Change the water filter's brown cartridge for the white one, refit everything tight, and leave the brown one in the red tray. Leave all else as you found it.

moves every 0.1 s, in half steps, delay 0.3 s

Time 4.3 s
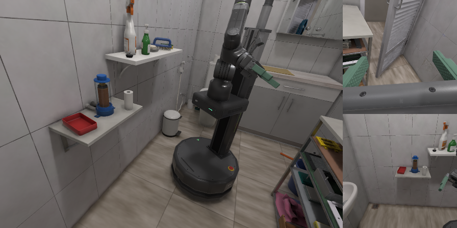C529 R599536393552529420428464440110e585444495

hold
B502502500
B509506500
B518511500
R497502496 B527517500
B535523500
B542527500
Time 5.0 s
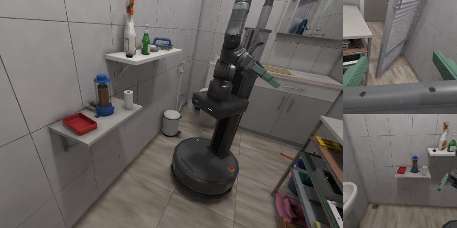C529 R598536391552529420428464441110e585444493

B548531500
B552533500
B555536500
B557537501
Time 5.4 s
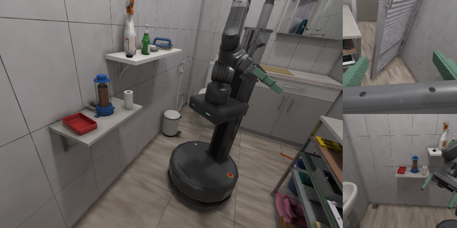C529 R590536373552529420428464441110e578444478

B558537501
B557536500
B554535500
B550533500
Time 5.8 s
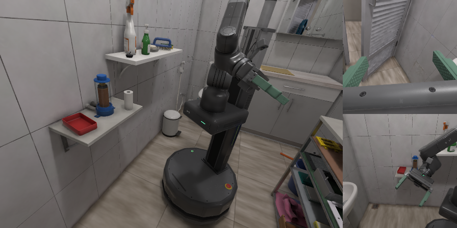C529 R579536347552529420428464440110e567444452

B545529500
B539525500
B532521500
B524515500
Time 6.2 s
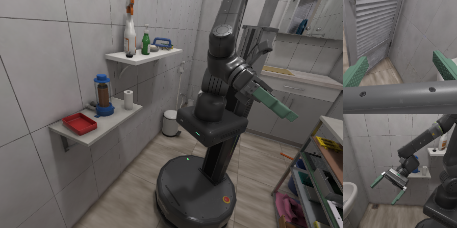C529 R568536322552529420428464440110e556444427

B515509500
hold
hold
hold
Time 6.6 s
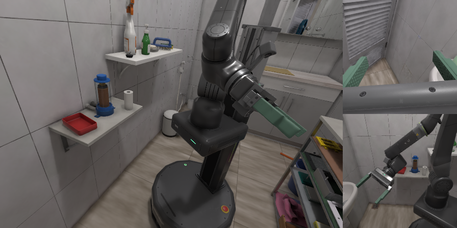C529 R562537308552529420428464440110e549444411

hold
hold
hold
R499508502e500508500
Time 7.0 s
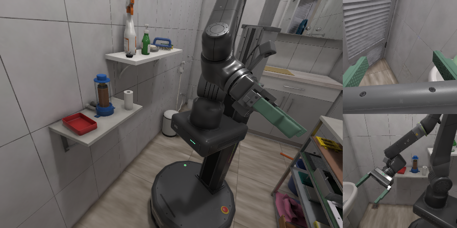C529 R562536308552529420428464440110e548444410

R499522502e500522500
R500536500e500536500
R500548500e496542494
R500554500e495544487
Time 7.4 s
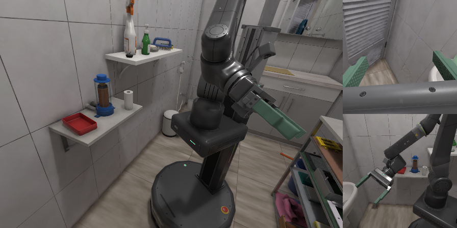C529 R562538308552529420428464440110e548445410

R499548502e496542494
R499540502e501542503
R499538502e501542503
R500540500e500542500
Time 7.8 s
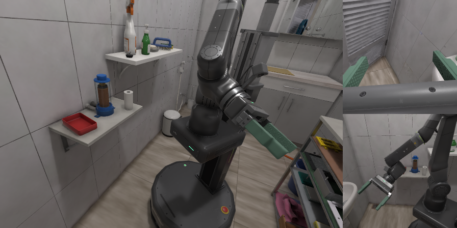C529 R562548308552529420428464440110e548453408

R500540500e500542500
R500540500e501542503
R499534502e504542509
R499522502e505536516
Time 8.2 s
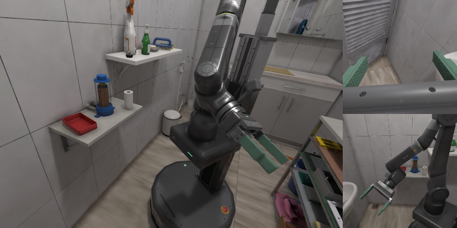C529 R562557308552529420428464440110e548462408

hold
hold
hold
hold
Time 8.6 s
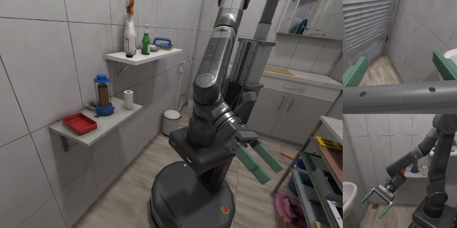C529 R562563308552529420428464440110e548471409

hold
R487500498
R473498496504502497500
R453498492508504497500
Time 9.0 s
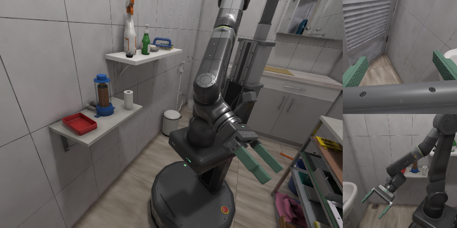C529 R562563308552529420428464440110e548471410

R431496490511504496500
R406498491515506496500
R386498497520508496500
R374500507524512496500
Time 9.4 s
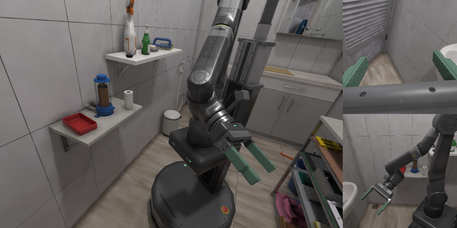C529 R557563307552530420427467440110e548471409

R369502517526514497500
R369504526526516497500
R370504536529518496460
R373504544529518496460
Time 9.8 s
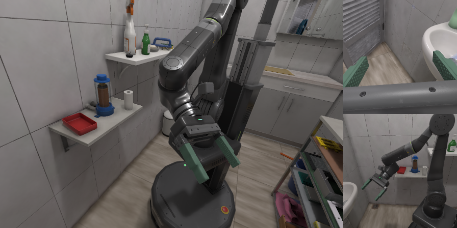C529 R534563306548540422423477441110e544472406

R376504552529520496460
R380504561530522497500
R383502569530524497460
R388500576530526497480
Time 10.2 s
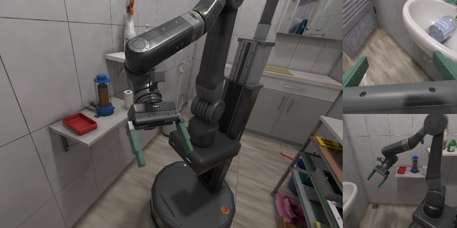C529 R503563315540556427415493448110e539472404

R392500583530528497500
R397496587530530497500
R401494592530530497500
R406494599530530497500
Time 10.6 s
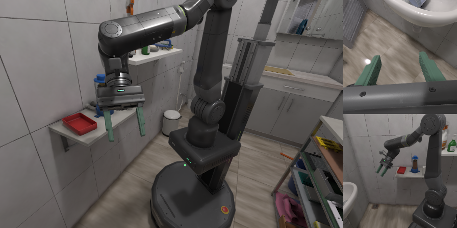C529 R478564330529570435407506464064e533473403

R413492604530532497500
R419488609529534496500
R424486612529536496500
R430484615529536496500
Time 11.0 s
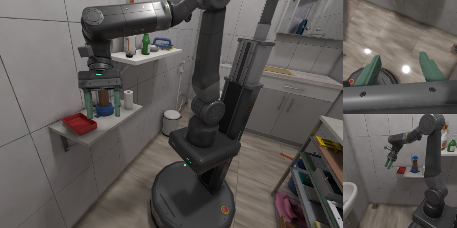C529 R457563351518583447402514488064e528474405

R437482618529538496500
R444480622529538496500
R449478624528540498500
R457474626528540498500
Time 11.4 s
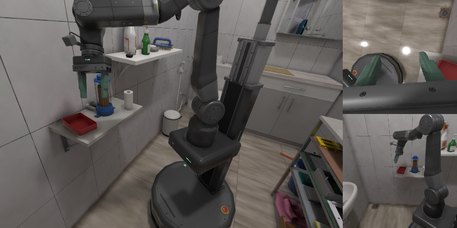C529 R441560375509592461403517517064e524475407

R464472627528540498500
R471470626528542498500
R477470623526540497500
R486472605521534497500
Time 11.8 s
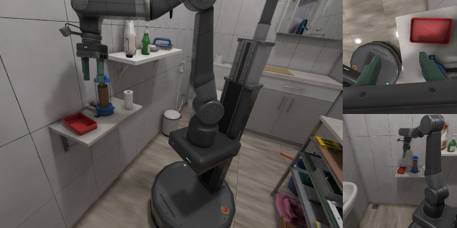C529 R430555402502598478413512548064e520475410

R494478584518528500500
R498482557513520500500
R501488534509512500500
R501494516504506500500
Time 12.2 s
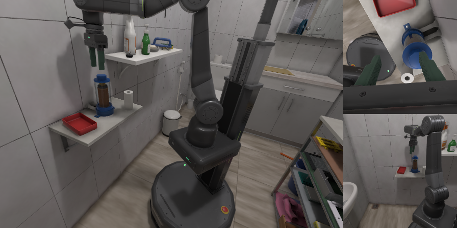C529 R426549424500600493428505569064e516477414

hold
hold
hold
hold
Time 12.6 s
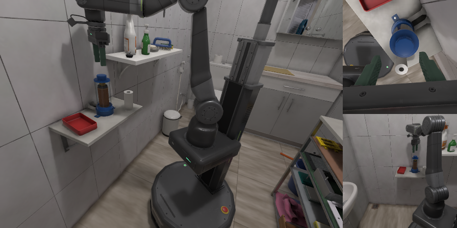C529 R425547433500600500436500577064e515477415

hold
R504498497
hold
hold
R503498499
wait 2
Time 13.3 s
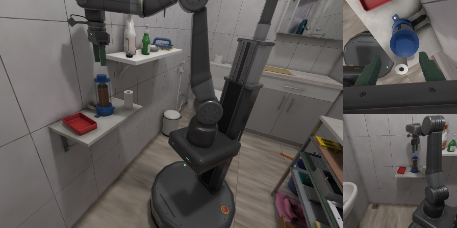C529 R425547433500600500436500577064e516477415

R502506501500506500500
R499516502500512500500
R498534508500522500500
R499548511500530500500
R499554511500530500500
R498550508500524500500
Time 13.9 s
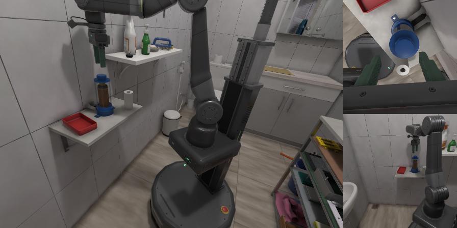C529 R425549433500600500441500581064e515477416

R500540504501514503500
R502532501501506503500
R503520499500502500500
R503512499
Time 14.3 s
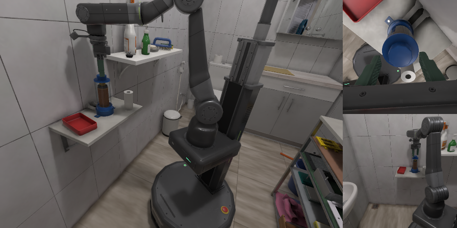C529 R424561435500600500458500591064e512478416

hold
hold
R502498501500500500468
hold
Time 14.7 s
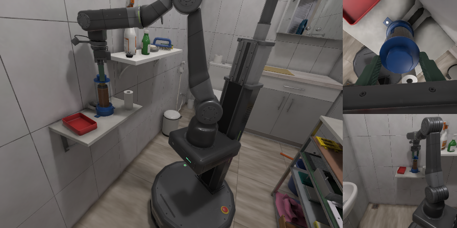C529 R424565435500600500459500591064e511478416

hold
hold
hold
hold
hold
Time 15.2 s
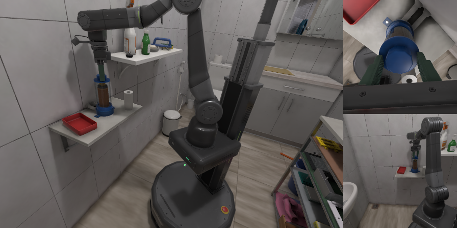C529 R424565435500600500459500591045e511479416

hold
R501498498502466501500
R501498498501430503500
R503498499501404503500
R503498499501392503500
R503498499499386502500
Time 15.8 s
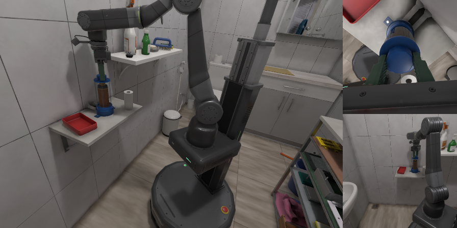C529 R424565435500600500457501590042e511479416

R503498499499386502500
R503498499499386502500
R504498497499388502500
R504498497499388502500
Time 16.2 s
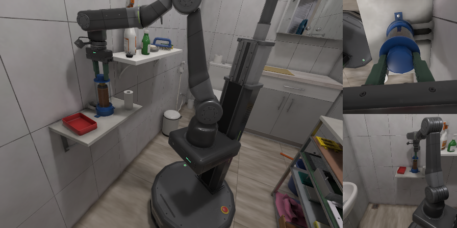C529 R424565435501600500405501530042e510479416

R505498498497386501500
R505498498497386501500
R505498498497386501500
R505498498497386501500
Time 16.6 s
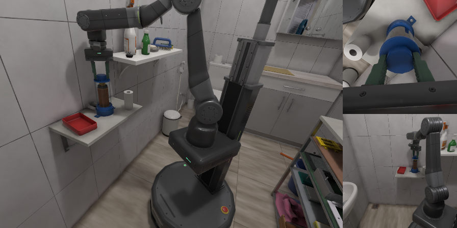C529 R424565435501600501409501459042e510479416

R507498499497388501500
R506498501497388501500
R506498501498386499500
R506498501498386499500
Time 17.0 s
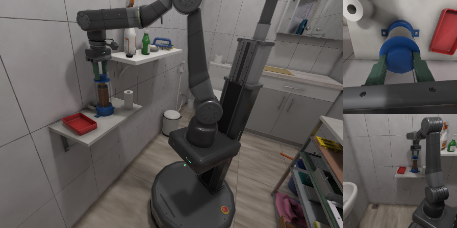C529 R424564435500600501481501402042e511478416

R506498501498388499500
R505498503498388499500
R505498503498386499500
R505498503499386497500
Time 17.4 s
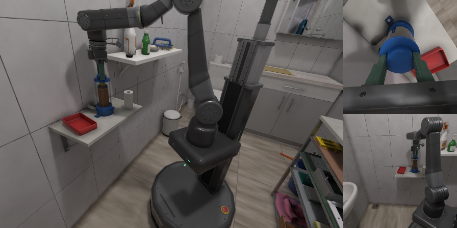C529 R424564435499600501560501420042e511478416

R505498503501390498500
R504498502501400498500
R503498504501416498514
R503498504501450498500
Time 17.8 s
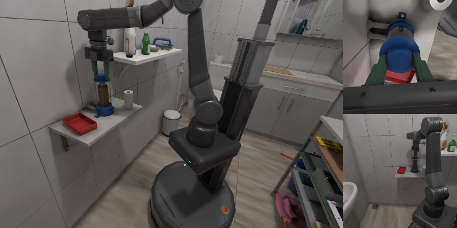C529 R424564435499600500600501491042e511478416

hold
hold
hold
hold
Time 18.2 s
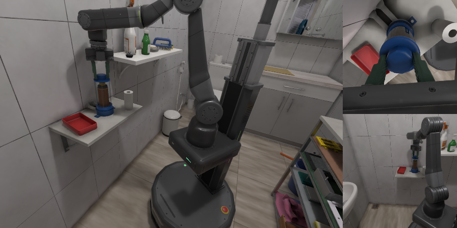C529 R424564435499600500588501548042e511478416

R503498499500500500500
hold
hold
R503500499500534500500
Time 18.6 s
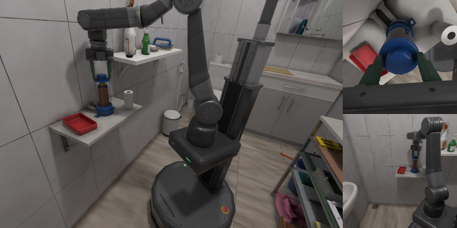C529 R424564435500600500587500549056e511478416

R504500497500570500500
R504500497500594500500
R501498498500606500500
R500498500500612500500
R503498499500614500500
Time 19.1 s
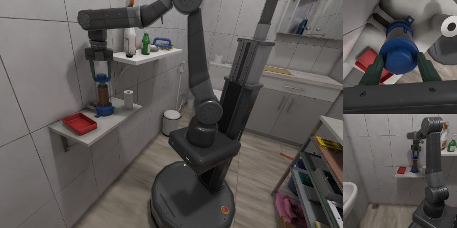C529 R424564435500600500597500526056e511478416

R503498499500614500500
R503498499500614500500
R503498499500614500500
R503498499500612500500
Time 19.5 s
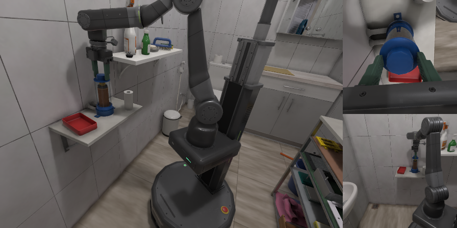C529 R424564435500600500586500448056e511478416

R503498499500612500500
R503500499498614499500
R503500499498614499500
R500498500500614500500
